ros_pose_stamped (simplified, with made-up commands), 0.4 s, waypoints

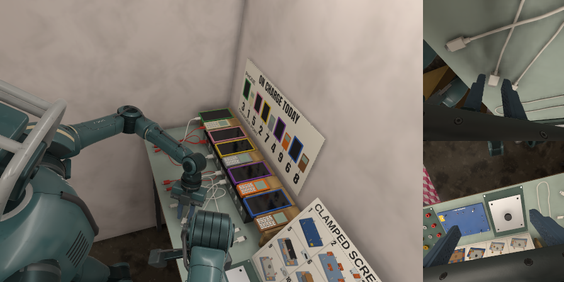R 362 -206 268, 0 0 -100, 0 100 0, 110. L 416 105 26, -20 -27 -94, 81 -59 0, 27. Base. Camera 257 -405 866, 30 68 -67, 94 -33 9
right_pose: {position: {x: 0.3619, y: -0.2063, z: 0.2676}, orientation: {x: 0.000, y: 1.000, z: 0.000, w: 0.000}}
right_gripper: {position: 0.1100}
left_pose: {position: {x: 0.4160, y: 0.1046, z: 0.0258}, orientation: {x: 0.879, y: 0.445, z: -0.153, w: 0.076}}
left_gripper: {position: 0.0267}
base: {forward: 0.0000, left: 0.0000, turn_left: 0.000}

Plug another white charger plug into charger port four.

left_pose: {position: {x: 0.4166, y: 0.1049, z: 0.0136}, orientation: {x: 0.878, y: 0.445, z: -0.156, w: 0.081}}
base: {forward: -0.0002, left: -0.0002, turn_left: 0.000}
